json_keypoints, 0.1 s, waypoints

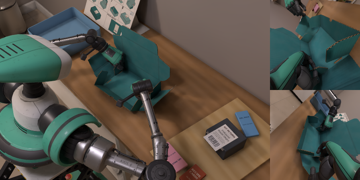R 442 -163 116, 24 -14 -96, 33 94 -5, 29, tips 16 16 107, 16 77 107, 6 44 74, -10 40 66, -22 39 60. L 553 116 42, 31 2 -95, -9 100 -1, 0, tips 18 -36 106, 19 -50 107, 7 -45 63, -10 -43 56, -22 -42 51. Base. Camera -132 -768 1157, 43 49 -76, 70 -72 -6
{"right": {"points": [412.9, -145.6, 231.5, 433.9, -185.8, 117.7, 450.3, -139.7, 115.0], "thumb": [15.5, 16.4, 107.1], "index": [16.0, 77.1, 107.5], "middle": [6.1, 43.8, 74.2], "ring": [-10.3, 40.2, 66.2], "little": [-21.7, 39.1, 59.8]}, "left": {"points": [516.2, 114.0, 156.2, 552.2, 126.3, 42.0, 554.1, 106.4, 42.2], "thumb": [17.7, -35.8, 106.0], "index": [19.4, -49.7, 107.4], "middle": [6.5, -44.5, 63.3], "ring": [-10.0, -43.1, 55.9], "little": [-21.8, -42.0, 50.6]}, "base": [0.0, 0.0, 0.000]}

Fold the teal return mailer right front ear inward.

{"right": {"points": [408.6, -153.3, 231.6, 430.7, -194.2, 118.3, 446.4, -147.4, 115.2], "thumb": [15.6, 16.5, 107.0], "index": [16.2, 77.4, 108.3], "middle": [6.1, 43.8, 73.5], "ring": [-10.4, 40.3, 65.7], "little": [-21.2, 39.4, 60.0]}, "left": {"points": [517.0, 114.6, 152.0, 551.8, 127.2, 37.4, 553.7, 107.0, 37.6], "thumb": [21.2, -51.9, 96.9], "index": [23.4, -34.7, 95.4], "middle": [6.5, -44.6, 63.2], "ring": [-10.2, -43.3, 55.7], "little": [-21.4, -42.1, 50.5]}, "base": [-0.2, 0.4, 0.000]}
